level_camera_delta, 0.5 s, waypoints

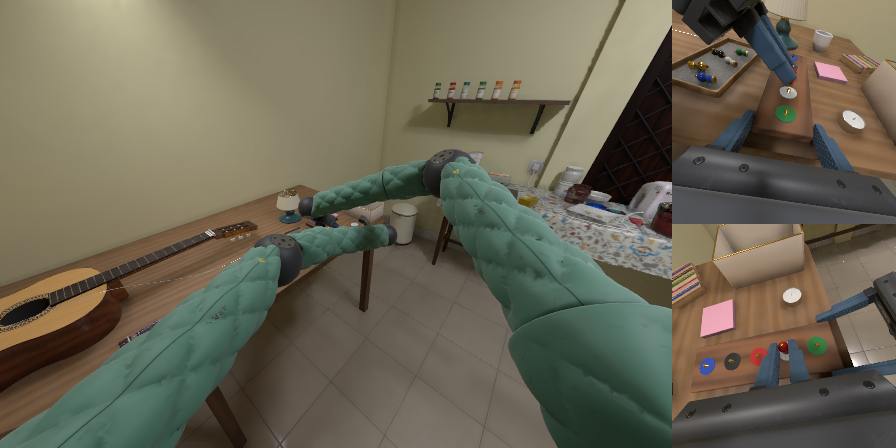R -8 524 897, 46 69 56, 76 2 -65, 13. L 52 564 859, -68 42 60, 66 0 75, 80. Camera 581, 0 50 87, 100 0 0

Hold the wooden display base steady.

R502508502502500503495 L500501500500500500494
